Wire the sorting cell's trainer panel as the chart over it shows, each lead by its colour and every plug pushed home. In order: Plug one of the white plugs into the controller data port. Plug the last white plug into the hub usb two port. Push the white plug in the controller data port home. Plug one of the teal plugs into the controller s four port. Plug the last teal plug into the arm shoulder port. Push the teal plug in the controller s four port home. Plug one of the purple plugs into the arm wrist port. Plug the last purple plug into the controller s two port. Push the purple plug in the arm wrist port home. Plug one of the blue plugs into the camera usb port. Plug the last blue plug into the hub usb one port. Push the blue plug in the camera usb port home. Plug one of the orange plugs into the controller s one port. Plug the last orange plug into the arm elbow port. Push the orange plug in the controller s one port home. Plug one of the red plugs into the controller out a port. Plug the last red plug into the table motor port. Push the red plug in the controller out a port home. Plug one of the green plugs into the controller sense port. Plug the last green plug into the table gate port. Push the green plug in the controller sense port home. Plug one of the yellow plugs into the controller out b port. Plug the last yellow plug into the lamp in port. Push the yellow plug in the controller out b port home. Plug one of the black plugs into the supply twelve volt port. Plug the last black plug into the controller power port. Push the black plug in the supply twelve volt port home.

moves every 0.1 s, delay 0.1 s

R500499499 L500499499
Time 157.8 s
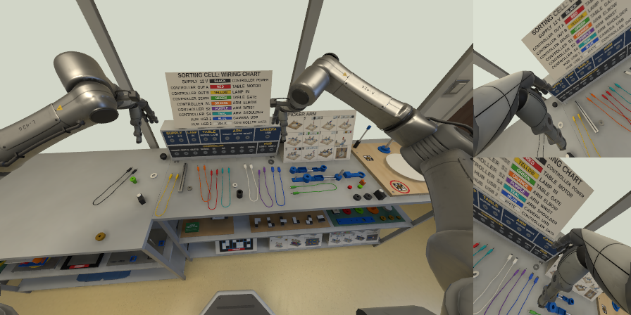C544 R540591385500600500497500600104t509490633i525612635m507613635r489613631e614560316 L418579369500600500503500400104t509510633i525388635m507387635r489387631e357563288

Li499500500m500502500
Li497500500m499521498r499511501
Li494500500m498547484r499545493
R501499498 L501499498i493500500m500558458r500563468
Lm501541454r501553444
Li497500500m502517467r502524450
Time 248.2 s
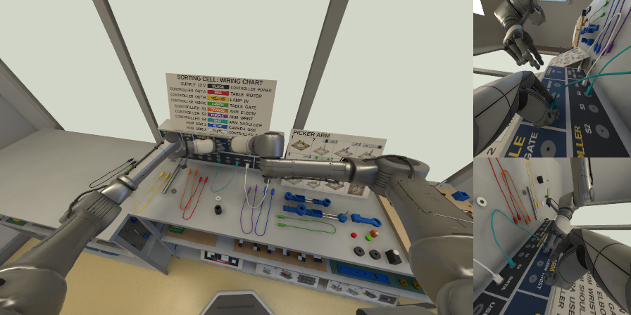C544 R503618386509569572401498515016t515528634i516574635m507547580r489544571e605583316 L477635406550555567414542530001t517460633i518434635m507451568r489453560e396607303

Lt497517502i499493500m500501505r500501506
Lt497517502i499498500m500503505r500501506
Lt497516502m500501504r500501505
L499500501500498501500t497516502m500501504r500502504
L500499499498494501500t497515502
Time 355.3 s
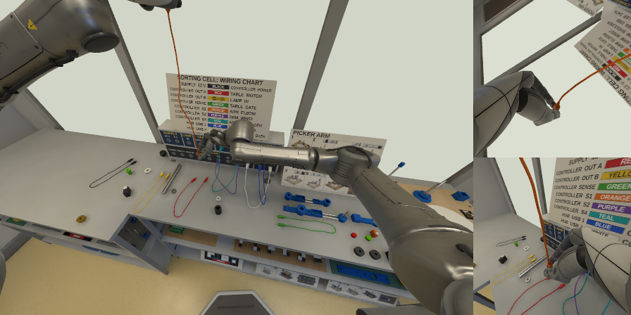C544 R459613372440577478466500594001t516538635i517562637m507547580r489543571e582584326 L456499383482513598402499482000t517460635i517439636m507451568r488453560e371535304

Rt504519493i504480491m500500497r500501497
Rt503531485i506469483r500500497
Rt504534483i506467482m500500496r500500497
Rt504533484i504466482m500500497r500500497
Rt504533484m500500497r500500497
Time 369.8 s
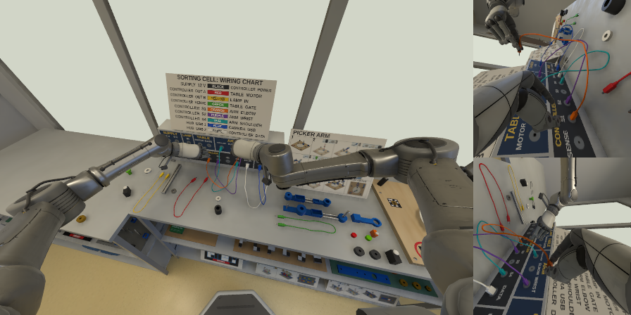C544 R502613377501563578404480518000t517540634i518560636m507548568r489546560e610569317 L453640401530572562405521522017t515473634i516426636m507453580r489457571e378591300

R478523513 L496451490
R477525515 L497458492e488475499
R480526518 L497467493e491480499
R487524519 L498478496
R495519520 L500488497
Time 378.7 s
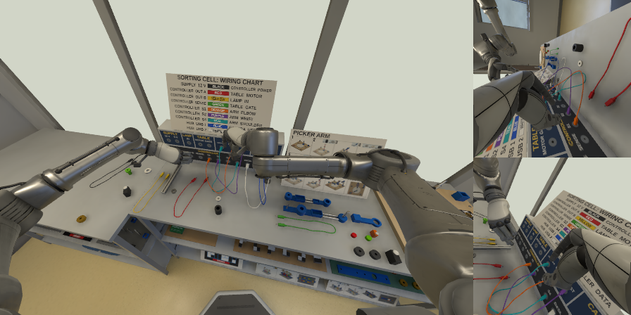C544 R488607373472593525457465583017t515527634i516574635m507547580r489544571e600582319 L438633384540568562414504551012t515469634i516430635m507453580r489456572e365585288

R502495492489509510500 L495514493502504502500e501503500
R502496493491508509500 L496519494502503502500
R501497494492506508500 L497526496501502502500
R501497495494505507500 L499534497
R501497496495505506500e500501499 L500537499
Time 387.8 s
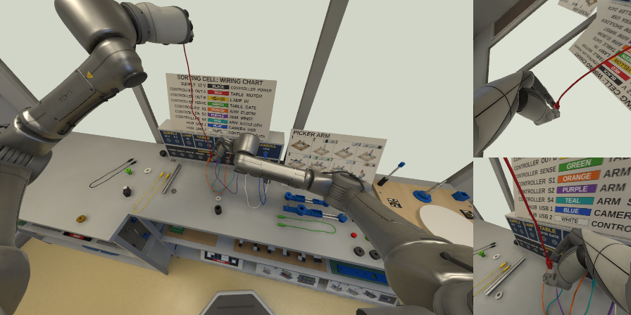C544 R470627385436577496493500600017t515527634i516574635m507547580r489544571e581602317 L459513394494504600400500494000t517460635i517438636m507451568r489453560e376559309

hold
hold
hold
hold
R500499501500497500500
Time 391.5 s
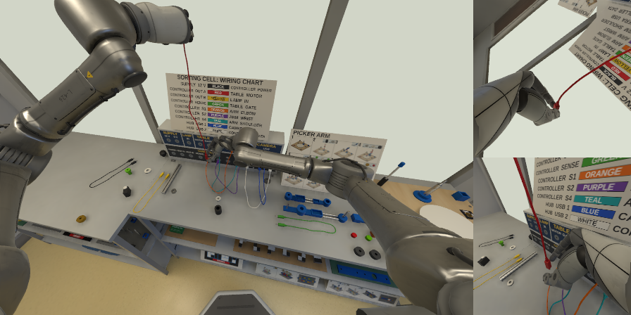C544 R464627384438576483474500597015t515529634i517573635m507547580r489544571e579596322 L459513394494504600400500494000t517460634i517438636m507451568r489453560e376559309

R496499498500504500500t501504500i500495500
Ri500495500
Rt500503500i500495500
Rt500503500i500495500
Rt501503500i501495500
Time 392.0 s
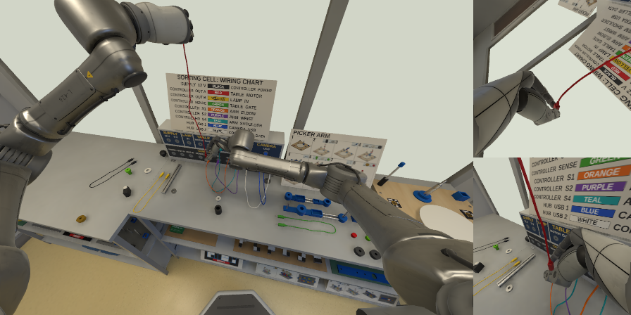C544 R463627384437577487480500598006t516534634i517565636m507547580r489544571e577597321 L459513394494504600400500494000t517460635i517438636m507451568r489453560e376559309

Rt501503500i501495500
Rt501503500i501494500
Rt500499500i500497500
Rt501511497i502487495m500500498r500500499
Rt502524491i504477489m500500496r500500497
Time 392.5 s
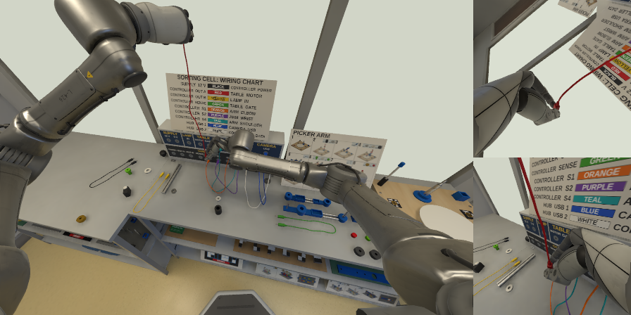C544 R463627384437577487480500598002t516535634i517560636m507547580r489544571e577597321 L459513394494504600400500494000t517460635i517438636m507451568r489453560e376559309

Rt504534485i506470483
Rt504533485m500500497r500500497
Rt504533485i505470484m500500497r500500497 L501500498
R500498498502499499500t504533485m500500497r500500497 L499504497499500500500
R500496497504498497500t504532485m500500497r500500497 L496511497498500501500e498508497
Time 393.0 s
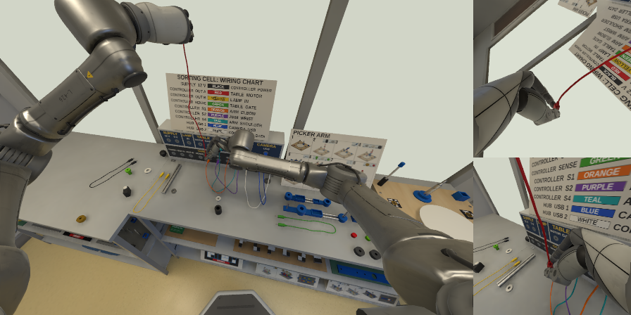C544 R463627384437577487480500598000t516538634i518558635m507547575r489544567e577597321 L459513394494504600400500494000t517460635i517438636m507451568r489453560e376559309

R500492495507496494500t504532486i506469483m500500497r500501497 L492522495496501502500
R500489493510494492500t504532486m500500497r500501497 L489532494494501504500
R499488492512492490500t504532486m500500497r500501497 L486537493493502504500t502482494i503519493
R499488492513492489500t504532486m500500497 L485540492493502504500t502482494
R499487492513492488500t504532486m500501498r500501498 L484542492492502504500t503479492i504522491
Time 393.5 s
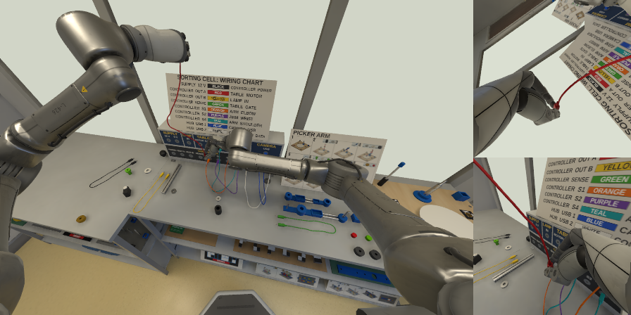C544 R463624382447585493471490595000t517538634i518558635m507547571r489545562e578593323 L454526392495512599400495496000t517460635i517438636m507451568r489453560e370563303

R499487491512491488500t504532485m500501498e498478510 L485543493492502505500t503479492i504521491
R499487491512491489500t504532485m500501499r500501499e498478510 L485542493492502505500t503479492i504522491
R500488492513491489500t504532485e498479509 L485542493492502505500t503480492i504521491
R500488491513491489500t504532486 L486542493492502504500t502483494i502518493m500500499
R500487491513492489500t504532486 L486542493492502504500t503481493i502520492
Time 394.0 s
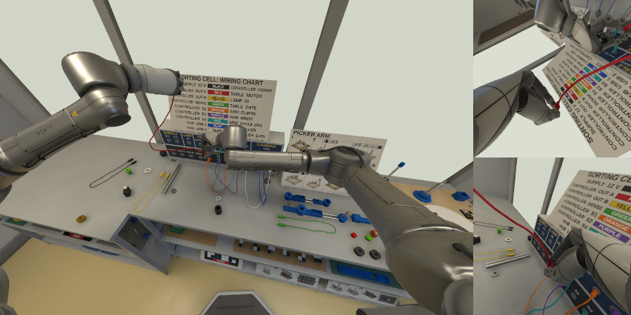C544 R463618378468594509451475584000t517538634i518558635m507548568r489546560e577581328 L445552388497526597401486501000t517460634i521439636m507451568r489453560e359566289

R500488491513492488500t504532486 L485542493492502505500t503484494i500517493
R499489492512492488500t504532485 L485542493492502505500t503482494i503518493
R499489493512491489500t504532485 L485542495492502504500t503483494
R500489495512491489500t504532485 L485542497492502504500i503516493m500500501
R500488496513492489500t504532486 L485543498492502505500t503483494
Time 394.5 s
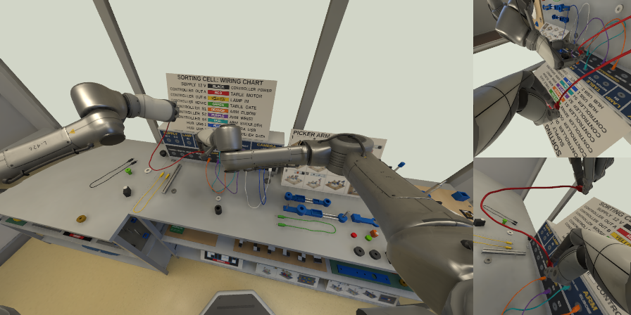C544 R463613376483595526436470571000t517538634i518558635m507548568r489546560e576574331 L437573386498537593402480506000t517460635i517439636m507451567r489453560e355566282

R499488497513492489500t504532486 L485542499492502505500t503482493i503518493
R500489498513491488500t504532486 L485542499492502505500t503483494i503517494
R500489498513491488500t504532486 L486542499492502505500t503480493i503520492
R500489498513492489500t504532485e494480504 L485542500492502505500t503478491i504524490e502507502
R500490497512492489500t504532485 L485541500492502504500t504475490i505527488
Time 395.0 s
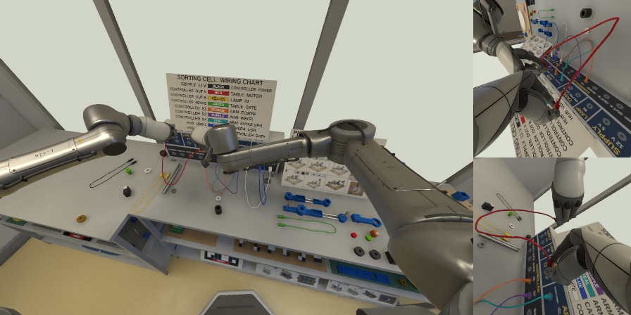C544 R463606376499588548418471550000t517538634i518558635m507548568r489546560e573563334 L428598385498551586405472514000t517459634i517438636m507451568r489453560e353567278

R500490498512492489500t503532485 L486542500492502504500t504471488i506530486
R501490498513492489500t503532485 L486542500492501505500t505468485i505532483
R501490498513492489500t503532486 L485542500492501505500t505467484i506533482
R501491499512492489500t503532486 L486541501492502505500t505467484
R502497504511493490500t503532486 L489541505493502504500t505467484
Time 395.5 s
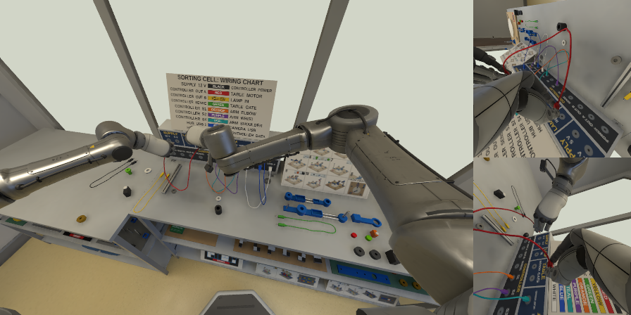C544 R463602376506575566408478534000t517538634i518558635m507548568r489546560e571557335 L421619386496561579408468521000t517459634i517439636m507451568r489453560e354570279

R504508510508494492500t503532486 L493542511494501503500t505467484
R506520520505496495500t503532485 L499541520t505467484
R507530527t503532485e501520498 L504540528499500501500t505467484
R507533528501499500500t503532485e499522498 L506537531500500501500t505467484
R506528524t503532485 L505532530t505467484
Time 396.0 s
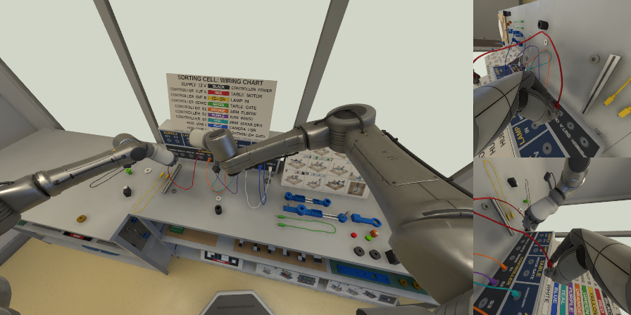C544 R464608384509565575404486523000t517538634i518558635m507548568r489546560e571558335 L418642394496567574409466526000t517459634i517439636m507451568r489453560e362580288

R505518514t503532486 L501524527t505467484
R503508506t503532486 L498517524t505467484
R502503501t503532486 L497513521t505467484
Rt503532486 L497511519t505467484
Rt503532485 L497508515t505467484
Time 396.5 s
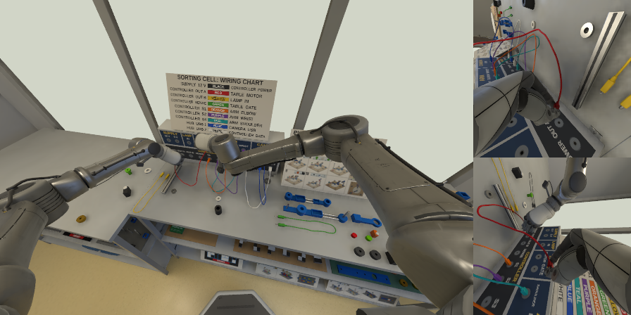C544 R466617392508565576404486522000t517538634i518558635m507548568r489546560e570564334 L417655408496568574410466526000t517459634i517439636m507451568r489453560e375587298

Rt503532485 L499505510t505467484
Rt503532485 L500502504t505470486i506531484
Rt503532485 Lt504477491i504524490m500500499
Rt503532486 Lt503485495i502516494
Rt503532486 Li502517494
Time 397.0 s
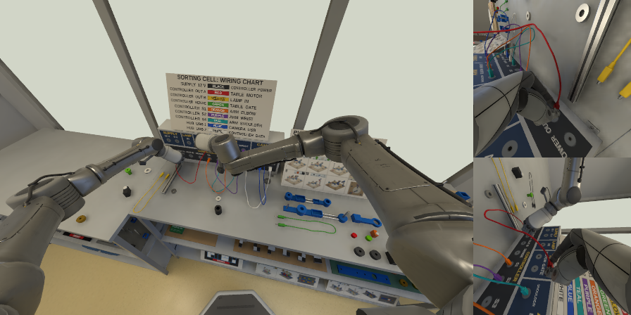C544 R466617392508565576404486522000t517538634i518558635m507548568r489546560e570565334 L416658413496567574410466526000t517459634i518439636m507451568r489453560e380589302

Rt503532486
Rt503532485
Rt503532485
Rt503532485
Rt503532485 L501498501500499500500
Rt503532486 L501498504501498500500
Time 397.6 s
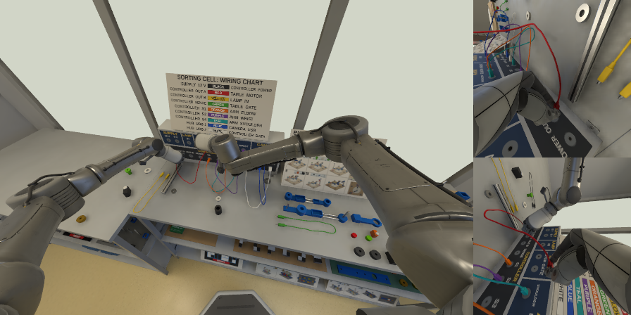C544 R466617392508565576404486522000t517538634i518558635m507548568r489546560e571565334 L416658413495567574410466526000t517460635i517438636m507451567r489453560e380589302

Rt503532486 L502498506501498500500
Rt503532486 L503499506
Rt503532485 L502498505
Rt503532485 L502498504t503483494m499500501
Rt503532485 L501498504t504480492i504521491
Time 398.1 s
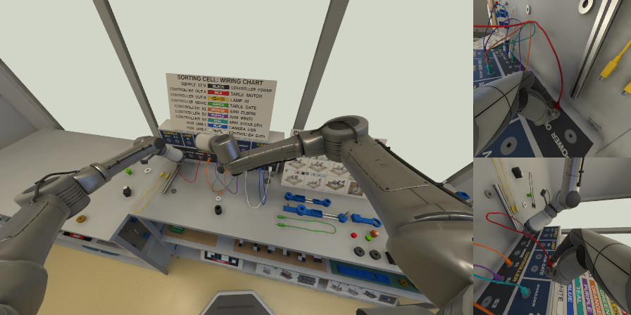C544 R466617392508565576404486522000t517538634i518558635m507548568r489546560e570565334 L416658416494567574409466523000t517460635i517438636m507451567r489453560e382589305

Rt503532485 L501499504t504477490i504524489
Rt503532486 L501499504t504474489i505528487
Rt503532486 Lt505471487i504531485
Rt503532486 Lt506468485i503534482
Rt503532485 Lt506467485
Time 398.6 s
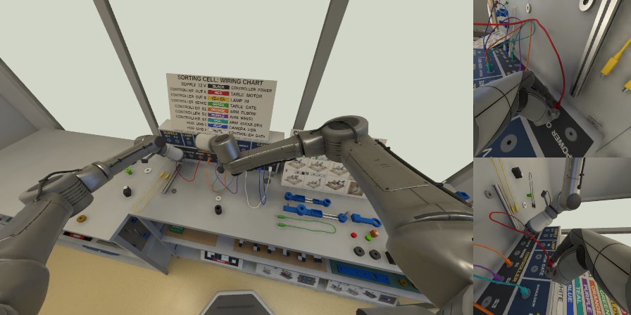C544 R466617392508565576404486522000t517538634i518558635m507548568r489546560e570565334 L416658418494567574409466523000t517459634i519439636m507451568r489453560e383589306

Rt503532485 Lt506468485
Rt503532485
Rt503532485
Rt503532486 L501499503
Rt503532486 L501499504
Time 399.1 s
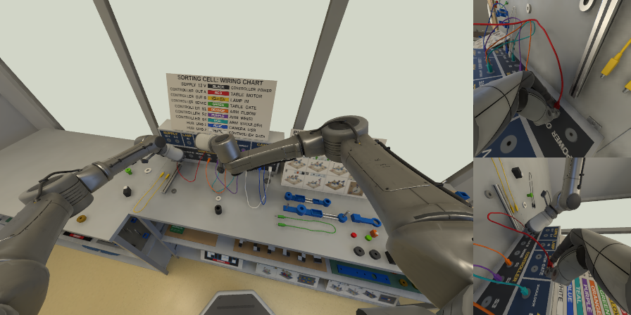C544 R466617392508565576404486522000t517538634i518558635m507548568r489546560e570565334 L416658418494567574409466524000t517459634i518439636m507451568r489453560e384589306

Rt503532486
Rt503532485 L502498504
Rt503532485
Rt503532485 L501498502
Rt503532485 L501498501t503481493i503520492
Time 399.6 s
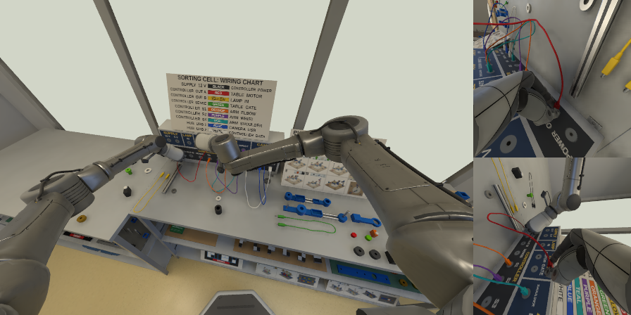C544 R466617392508565576404486522000t517538634i518558635m507548568r489546560e570565335 L417658418494567574409466524000t517459634i518438636m507451568r489453560e384589306

Rt503532485 L501499501t500498500i500502500
Rt503532486 Lt500501500i500499500
Rt503532486
Rt503532486 Lt500501499i500500499
Rt503532485
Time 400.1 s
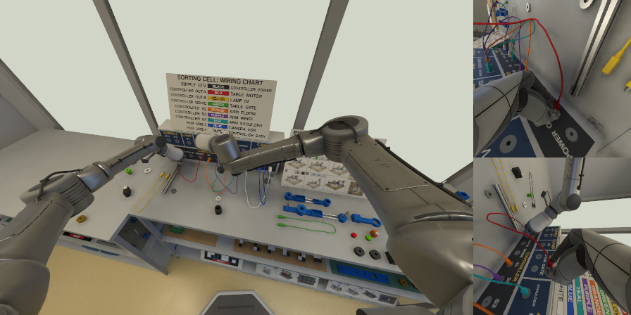C544 R466617392508565575404486522000t517538634i518558635m507548568r489546560e570565334 L417658418494567574409466523001t517461634i517436636m507451568r489453560e384590306

Rt503532485 Lt500504500i500496500
Rt503532485 Lt499505500m500502504r500502505
Rt503532485 Li499496499m500501504r500503507
Rt503532485 Lt500502500i500499499m500501508r500502508
Rt503532486 L501499497i499501500m500500504r500501506
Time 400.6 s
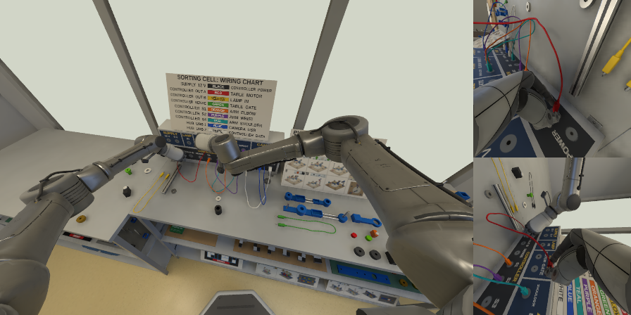C544 R466617392508565576404486522000t517538634i518558635m507548568r489546560e571565334 L417658418494567574409466523007t516466634i517432635m507452572r489456565e384589305

Rt503532486 L500500494t500499500r500500504
Rt503532486 L500501494500499500500t501497500m500500505r500500503
Rt503532485 L501500495t501496501i501504500
Rt503532485 Li501506500
Rt503532485 Lt501496500i501506500
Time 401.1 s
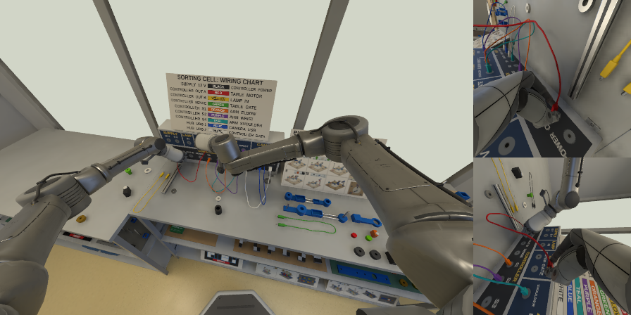C544 R466617392508565576404486522000t517538634i518558635m507548568r489546560e571565334 L416659416493567574409466522003t516463635i517435636m507453579r489456571e382590304

Rt503532485 Lt501494500i500507500
Rt503532485 Lt501494498i501506498
Rt503532486 Lt502482493i503518492m500500498r500500498
Rt503532486 Lt503471487i506529485m500500496r500500497
Rt503532486 L501499500500501500500t504466484i507533482r500500497
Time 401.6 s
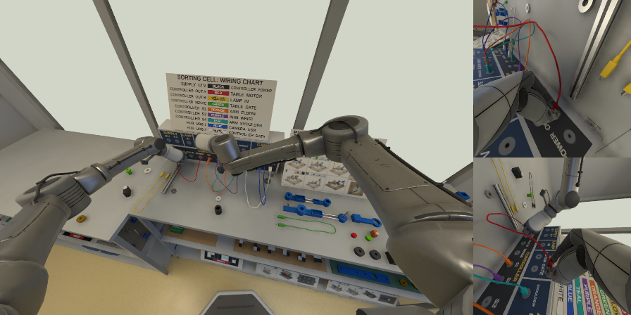C544 R466617392508565575404486522000t517538634i518558635m507548568r489546560e570565334 L416659416493567574409466523000t517460634i517439636m507453578r489456570e382590304

Rt503532485 L500498502500503500500t504467485m500500497r500500497
Rt503532485 L500497504499504501500t504467485m500500497r500500497
Rt503532485 L501497506498505501500t504468485m500500497r500500497
Rt503532485 L501497507498506500500t504468485m500500497r500500497
Rt502532485 L501498508499505500500t504468485m500500497r500499497
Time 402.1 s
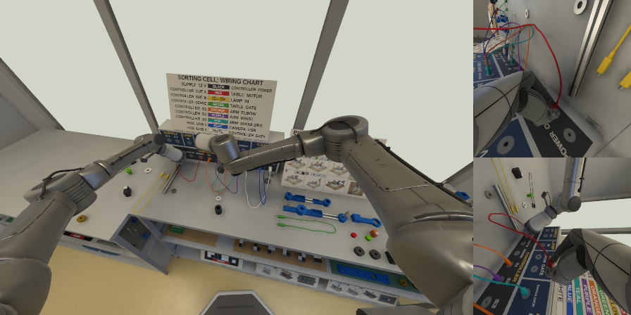C544 R466617392508565576404486522000t517538634i518558635m507548568r489546560e571565335 L416659418498569573411466529000t517459634i517439636m507453574r489456565e385589307

Rt502532486 L502498507499504500500t503469485m500500497r500499497
Rt502532486 L502497507500503501500t504469485m500500497r500499497
Rt502532486 L503496508500503501500t504469485m500500497r500499498
Rt502532485 L503497508500503500500t504469485m500499497
Rt502532485 Lt504470485r500499499
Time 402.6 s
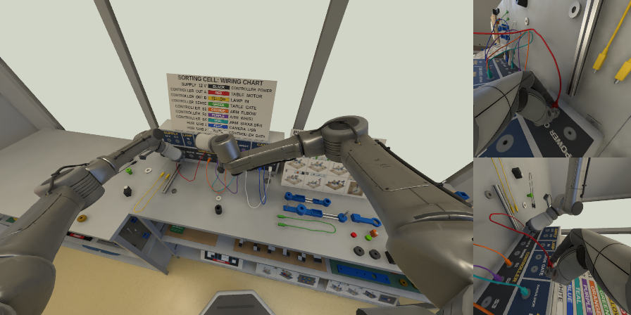C544 R466617392508565576404486522000t517538634i518558635m507548568r489546560e571565335 L416659419502571571413466537000t517457633i517437636m507452569r489455561e389588311

Rt502532485 L505497508501499500500t504470485
Rt502532485 L505497508502497500500t503470486
Rt502532485 L505498505503495500500t503471486
Rt502532486 L504499502t502483493i504521492
Rt502532486 L503498501502498500500t500498499i500502499
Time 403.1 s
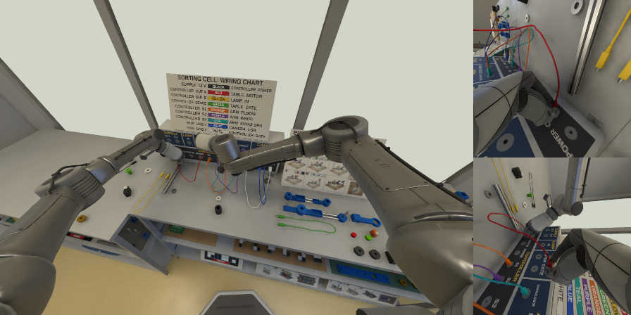C544 R466617392508565576404486522000t517538634i518558635m507548568r489546560e570565334 L416659419500570572412466533000t517457633i517437636m507451568r489454560e389588311

Rt502532485 Lt500501500i499500500
Rt502532485 Li499500500
Rt502532485 Li499500500
Rt502532485 Lt500501500i500500499
Rt502532485 Lt499505500i499497499
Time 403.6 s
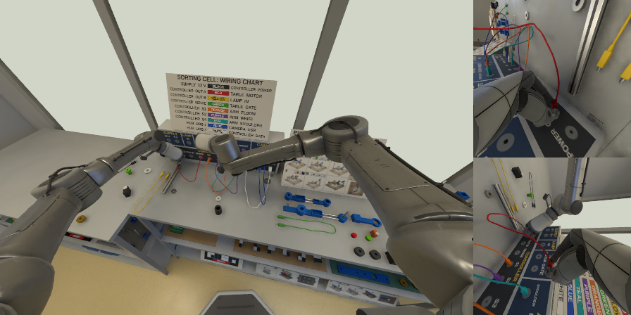C544 R466617392508565576404486522000t517538634i518558635m507548568r489546560e571565334 L416659419499569572412466532000t517459633i517434637m507451568r489454560e388589309

Rt502532486 Lt498511501i499493499m500501505r500502505
Rt502532486 Lt497516501i499491499m500501504r500503507
Rt502532485 Lt497517502i500495500m500501508r500502508
Rt502532485 Lt497517502m500500505r500501506
Rt502532485 Lt497516502m500499504
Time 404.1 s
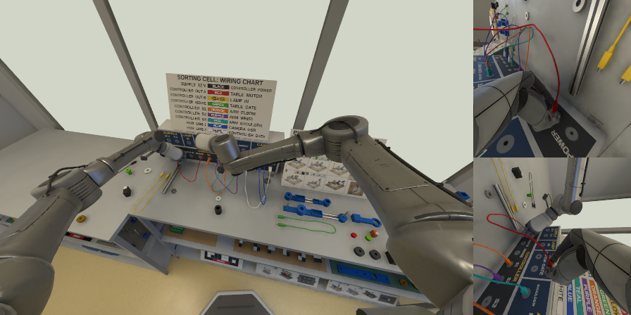C544 R466617392508565576404486522000t517538634i518558635m507548568r489546560e570565334 L416659419500569572412466532011t516467633i516426635m507453574r489457568e388589309

Rt502532485 L501498500501497500500t497516502m500500502r500500502e501498502
Rt502532485 L501499498503493499500m500500502e493500495
Rt502532486 L501499496504492499500t498514502m500500502
Rt502532486 L502499497m500500502
Rt502532485 L502498498501498500500t500498500m500500502
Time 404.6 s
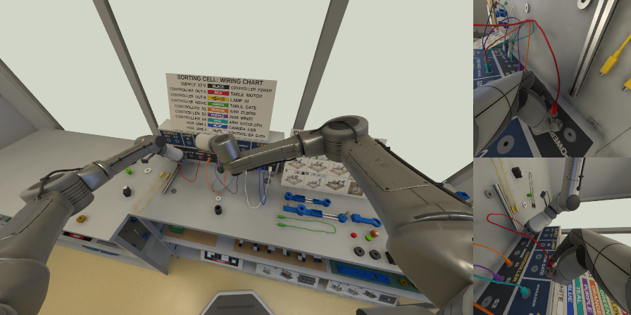C544 R466617392508565576404486522000t517538634i518558635m507548568r489546560e571565334 L416659418494567574409466523028t513483635i517426636m507453578r489457571e384589306

Rt502532485 Lt502490500
Rt502532485 Lt502489499
Rt502532485
Rt502532485
Rt502532486
Rt502532486 L501498498
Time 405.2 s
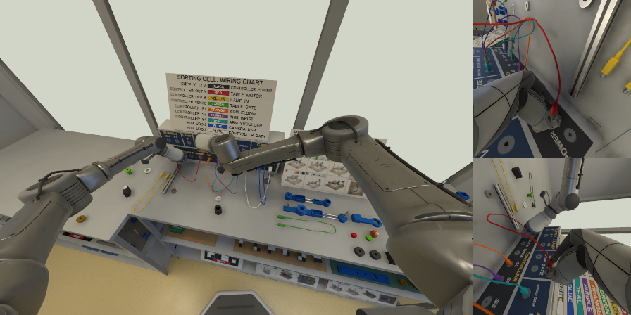C544 R466617392508565576404486522000t517538634i518558635m507548568r489546560e571565334 L416659418493566574409466522017t515472634i517426636m507453580r489457571e383589305

Rt502532485
Rt502532485 L501498498
Rt502532485
Rt502532485
Rt502532485 L501498498
Rt502532486 L502495496
Rt502532486 L503492493500501500500
R500499499t502532485 L503485488499502500500
R499500499t502532485 L503479482499502501500
